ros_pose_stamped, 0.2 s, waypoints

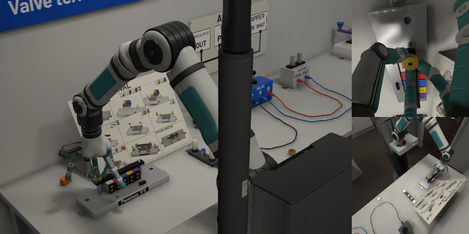R 618 68 93, -1 -1 -100, 50 -87 0, 21, tips 0 -18 146, 89 -29 145, 11 15 146, -11 15 147, -100 -32 140. Base. Camera -527 703 935, 68 -57 -45, -66 -75 -3
pose: {position: {x: 0.6179, y: 0.0682, z: 0.0933}, orientation: {x: 0.966, y: 0.259, z: -0.004, w: 0.002}}
gripper: {position: 0.0208}
thumb: {thumb_x: 0.0000, thumb_y: -0.0183, thumb_z: 0.1463}
index: {index_x: 0.0889, index_y: -0.0289, index_z: 0.1453}
middle: {middle_x: 0.0107, middle_y: 0.0151, middle_z: 0.1458}
ring: {ring_x: -0.0106, ring_y: 0.0151, ring_z: 0.1469}
little: {little_x: -0.0997, little_y: -0.0320, little_z: 0.1402}
base: {forward: 0.0000, left: 0.0000, turn_left: 0.000}

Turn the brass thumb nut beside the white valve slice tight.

pose: {position: {x: 0.6179, y: 0.0679, z: 0.0940}, orientation: {x: 0.999, y: 0.035, z: -0.003, w: 0.002}}
gripper: {position: 0.0064}
thumb: {thumb_x: 0.0000, thumb_y: -0.0092, thumb_z: 0.1415}
index: {index_x: 0.0895, index_y: -0.0290, index_z: 0.1449}
middle: {middle_x: 0.0069, middle_y: 0.0104, middle_z: 0.1430}
ring: {ring_x: -0.0061, ring_y: 0.0057, ring_z: 0.1418}
little: {little_x: -0.0999, little_y: -0.0320, little_z: 0.1403}
base: {forward: -0.0001, left: 0.0000, turn_left: 0.000}
